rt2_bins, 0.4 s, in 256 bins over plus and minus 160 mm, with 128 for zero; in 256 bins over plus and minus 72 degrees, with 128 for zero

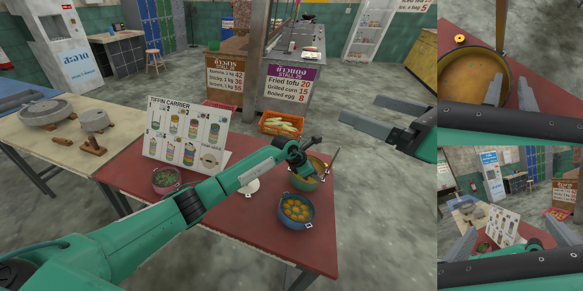R 508 -127 483, 63 78 -7, 78 -63 -2, 110. L 716 -170 103, 25 -69 -68, -94 -34 0, 25. Base. Camera 137 26 645, 73 25 -63, 32 -95 0

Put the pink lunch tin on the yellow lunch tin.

0 128 128 128 128 128 128 0 127 130 161 128 128 128 197 128 128 128
